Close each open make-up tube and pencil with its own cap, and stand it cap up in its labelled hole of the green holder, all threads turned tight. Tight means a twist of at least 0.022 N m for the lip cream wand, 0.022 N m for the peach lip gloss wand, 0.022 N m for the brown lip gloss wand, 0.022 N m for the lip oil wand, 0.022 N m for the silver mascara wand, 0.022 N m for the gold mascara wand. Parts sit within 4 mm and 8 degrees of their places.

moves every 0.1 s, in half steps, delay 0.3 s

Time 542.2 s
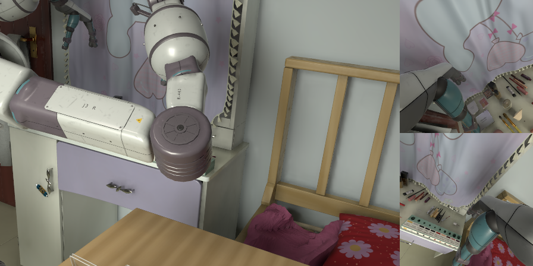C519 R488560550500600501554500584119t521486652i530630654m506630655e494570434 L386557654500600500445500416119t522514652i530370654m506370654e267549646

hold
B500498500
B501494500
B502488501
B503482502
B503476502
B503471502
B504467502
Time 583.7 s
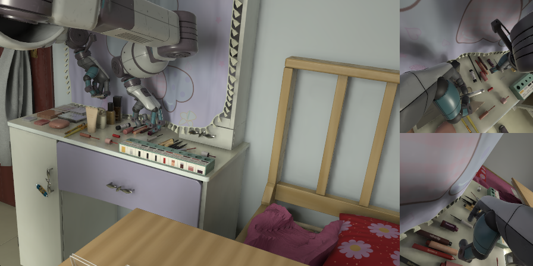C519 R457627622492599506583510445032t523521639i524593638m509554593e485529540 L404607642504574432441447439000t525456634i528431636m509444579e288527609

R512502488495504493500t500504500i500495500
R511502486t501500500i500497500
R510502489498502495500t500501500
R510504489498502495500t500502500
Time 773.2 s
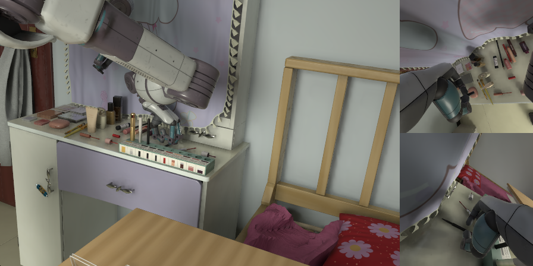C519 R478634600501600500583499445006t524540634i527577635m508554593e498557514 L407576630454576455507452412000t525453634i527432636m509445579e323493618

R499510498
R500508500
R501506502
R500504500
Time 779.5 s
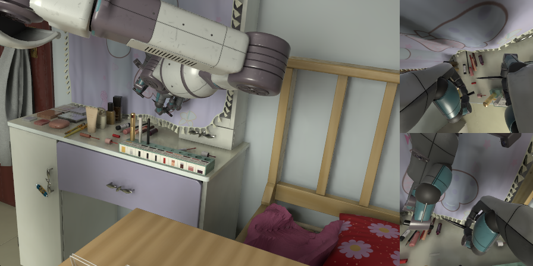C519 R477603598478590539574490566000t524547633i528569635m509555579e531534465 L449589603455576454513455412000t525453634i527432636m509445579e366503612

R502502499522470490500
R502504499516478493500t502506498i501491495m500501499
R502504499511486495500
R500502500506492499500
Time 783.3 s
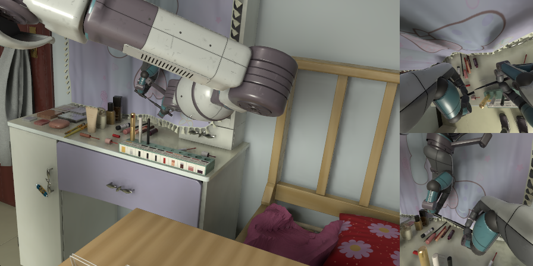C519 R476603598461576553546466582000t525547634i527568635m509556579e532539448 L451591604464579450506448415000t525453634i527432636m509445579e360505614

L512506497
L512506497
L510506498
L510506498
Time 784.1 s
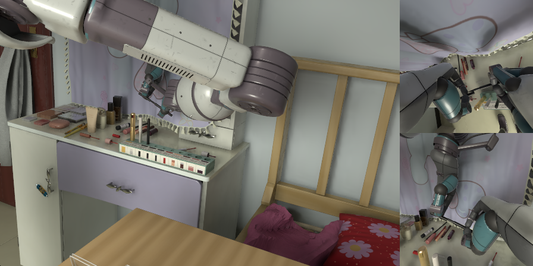C519 R476603598461576553546466582000t525547634i527568635m509556579e532539448 L455593603465579449506448415000t525453634i527432636m509445579e363507613

hold
hold
hold
hold
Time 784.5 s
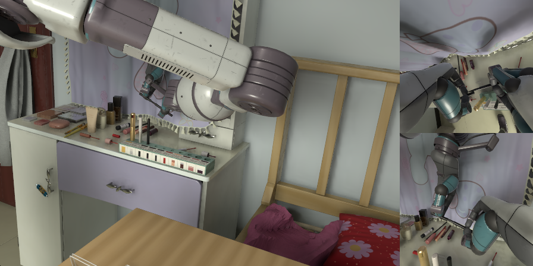C519 R476603598461575553546466582000t525547634i527568635m509556579e532539448 L455593603465579450505448415000t525453634i527432636m509445579e364507613

hold
L497498499
L494496501
R500500500 L488494503
L485492505
L482490504
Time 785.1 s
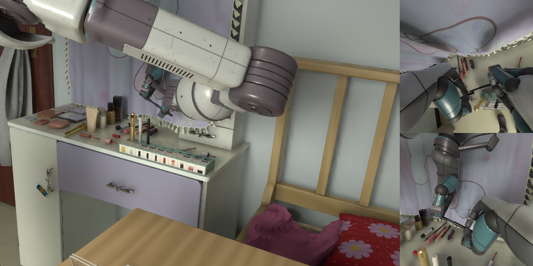C519 R476603598461576553546466582000t525547634i527568635m509556579e532539448 L455593602465579449505448415000t525453634i527432636m509445579e364507613

L483490505
L485492505
L490494502
L495498502
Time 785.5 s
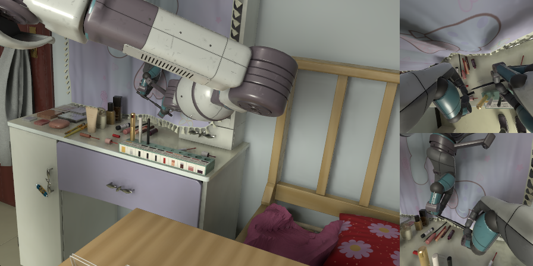C519 R476603598461576553546466582000t525547634i527568635m509556579e532539448 L452591603465579450505448415000t525453634i527432636m509445579e361507614

hold
hold
hold
L501500502498502501500
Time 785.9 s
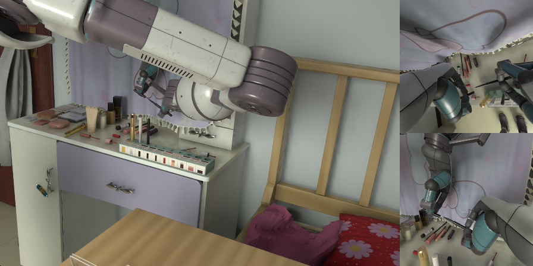C519 R476603598461576553546466582000t525547634i527568635m509556579e532539448 L450590604465579450505448415000t525453634i527432636m509445579e358506615

L502502504497504499500
Rt500506497 L504504509496510500500
L506506513493514499500
L506506513491514500500
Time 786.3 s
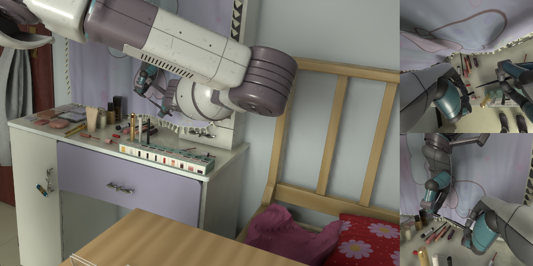C519 R476603598461576553546466582000t525547634i527568635m509556579e532539448 L450590604465579449505448415000t525453634i527432636m509445579e358506615

L506506513493512499500
L506504508495508498500
L504502505497506499500
hold
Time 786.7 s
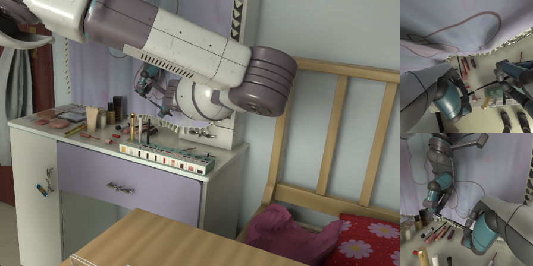C519 R476603598461576553546466582000t525547634i527568635m509556579e532539448 L451591606461577449498444417000t525453634i527432636m509445579e359507615

hold
hold
L502502499
L504504498499500498500
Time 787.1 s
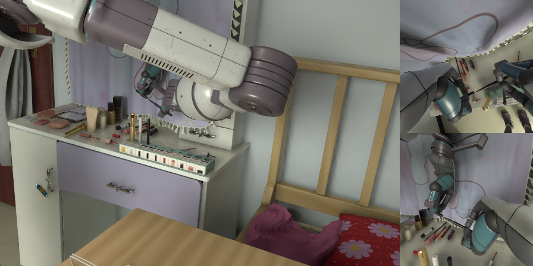C519 R476603598461576553546466582000t525547634i527568635m509556579e532539448 L451592607459575449494442419000t525453634i527432636m509445579e360508614

L505506496
L507506497
L511504495
L511504495
L511504495
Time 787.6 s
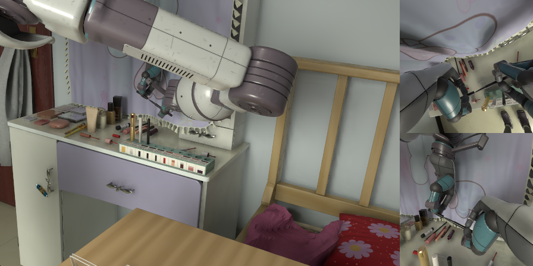C519 R476603598461576553546466582000t525547634i527568635m509556579e532539448 L452592607459576449494442419000t525453634i527432636m509445579e360509614

L509506496
L511506495e514496496
L511506495
L511504495
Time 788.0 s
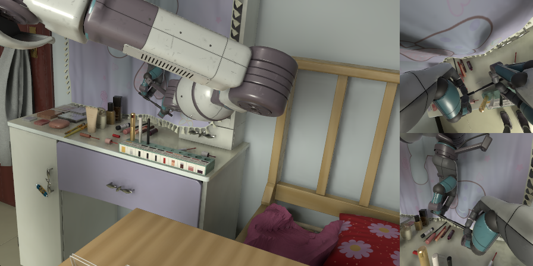C519 R476603598461576553546466582000t525547634i527568635m509556579e532539448 L454593606460576449494441419000t525453634i527432636m509445579e362509614

L509504496
L509504496
L509506496
L511506495
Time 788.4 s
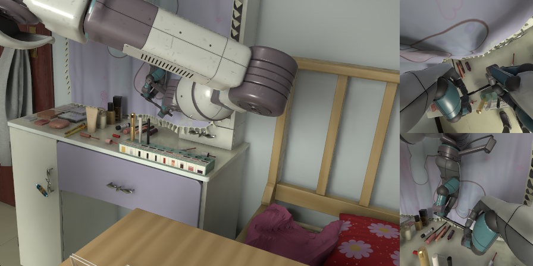C519 R476603598461576553546466582000t525547634i527568635m509556579e532539448 L456594605460576448494441419000t525453634i527432636m509445579e364509613

L511506495
L507504497
L505504498
hold
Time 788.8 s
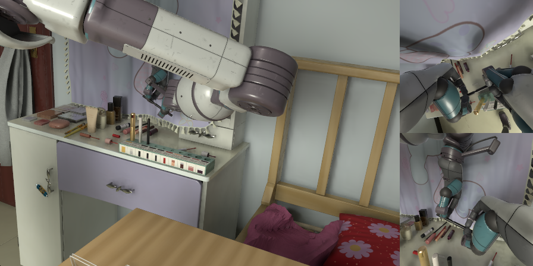C519 R476603598461576553546466582000t525547634i527568635m509556579e532539448 L458595604460576448494441419000t525453634i527432636m509445579e366510612

hold
hold
Lt500497499i501506497
Lt501500500i500501500
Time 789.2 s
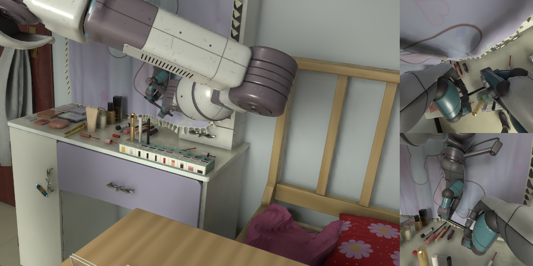C519 R476603598461576553547466582000t525547634i527568635m509556579e532539448 L459596604460576448494442419000t524453634i527432636m509445579e367511612

Lt500501500i500499500
hold
Lt500501500i500498500
Lt500502500i500498500
Lt500505500i499494500m500501503
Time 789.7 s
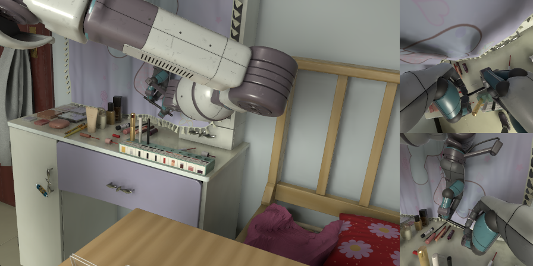C519 R476603598461576553546466582000t524547634i527568635m509556579e532539448 L460596604460576448494442419000t524454634i527432636m509445579e367511612

L498498501t500508499i499491499m500501507
Rt499505498i502491493 L493496503t500510501i499490500m500502509
L486490508t500506500i499493500m500501509
L476484515m500500507
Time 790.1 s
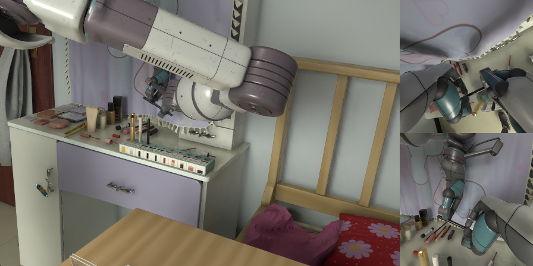C519 R476603598461576553546466582000t525547634i527568635m509556579e532539448 L460596604460576449494442419000t524456634i527429636m509445579e368511612

L470478520
R496500500499500503500 L469480518
R490500502500500504500 L473482514499498498500m500499501
R478496505497498508500 L479488512500492489500
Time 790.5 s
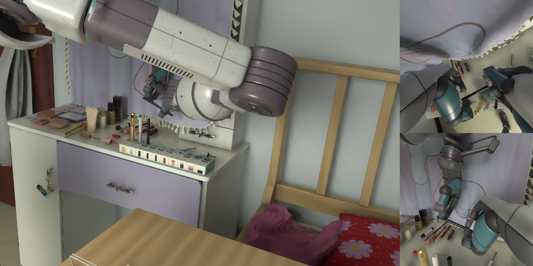C519 R476603598461575553546466582000t524547633i527568635m509556579e532539448 L457594605460576449494442419011t524465634i526419636m509447590e365510613

R469494509497498512500 L480490509500482476500e425496518
R464490512498498514500 L475492507502472460500
R461492511498498514500 L468490506501464449500
R469492509499498512500 L464492503502458440500
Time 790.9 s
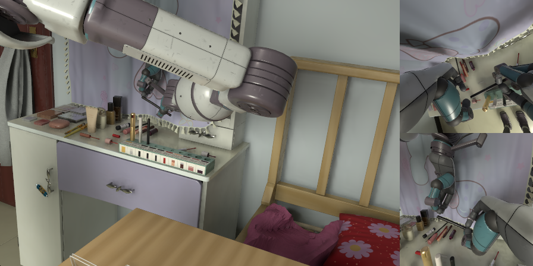C519 R474603598459575552547469582000t524547633i527568635m509556579e532540449 L452591608463577448494442419012t524465634i526419636m509446593e357508615

R481494506499498507500 L467492504500454436500
R492500501 L471494500500454436500e339542488
L477496497500454436500e355544479
L481500496501456434500
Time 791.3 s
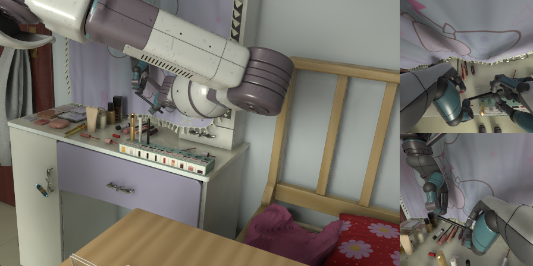C519 R467601600452572550549474583000t524547633i527568635m509556579e531540452 L449590609494583445494445417012t524465634i526419636m509445593e331511618

L484504494499456435500
L487504495498458437500
L490504493499462444500
L495506493500472456500
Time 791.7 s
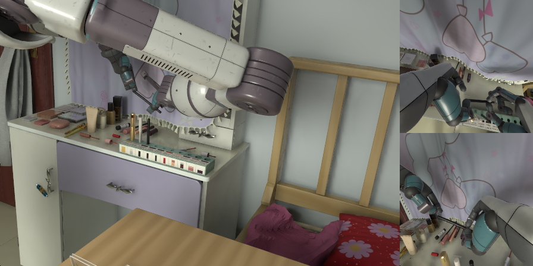C519 R466601601450571550549475584000t524547633i527568635m509556579e531540453 L446588609552573455498449414012t524465634i526419636m509445593e302520615

L499504494500482470500
L501502497500490485500
hold
L502502499499498498500
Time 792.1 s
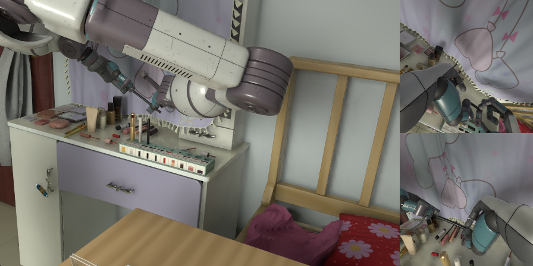C519 R465601601450571550548475584000t524547633i527568635m509556579e531540453 L445587609583548472500449414012t524465634i526419636m509445593e287535607

R500500500
L500502500
hold
hold
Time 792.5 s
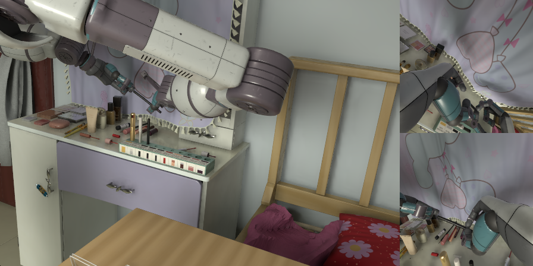C519 R466601601450571550549475584000t524547633i527568635m509556579e531540453 L445587609587542476501449414012t524465634i526419636m509445593e285539605

L498504496501496497500
L498508490502492495500
L504512485502492495500e502544484
L515514485502494495500e511552484
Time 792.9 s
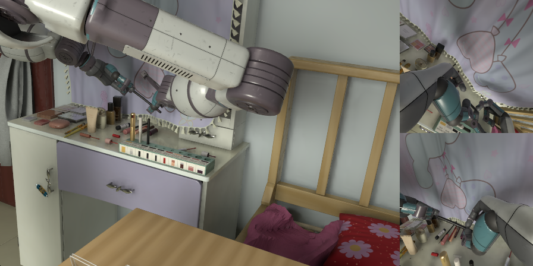C519 R466601601450571550549475584000t524547633i527568635m509556579e531540453 L445587609588542476501449414012t524465634i526419636m509445593e285539605

L527520486e523558483
L537524484e532562484
L541524484e539566480
L543526483e541566480
